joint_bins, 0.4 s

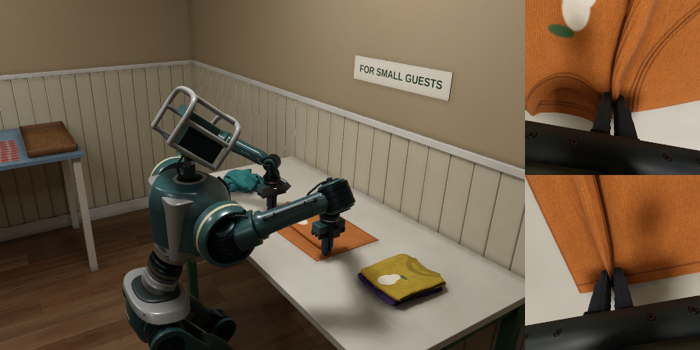R joints 117 28 -129 100 -67 62 147, 463 -139 15, -1 2 -100, 100 2 -1, 7. L joints 115 45 -126 103 -77 70 141, 460 233 15, 0 0 -100, -100 -1 0, 7. Torso joints 261. Base. Camera -415 -1232 874, 46 80 -38, 87 -49 0

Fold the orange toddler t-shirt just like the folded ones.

128 129 128 128 127 128 128 4 127 127 128 127 129 128 127 4 128 128 128 128
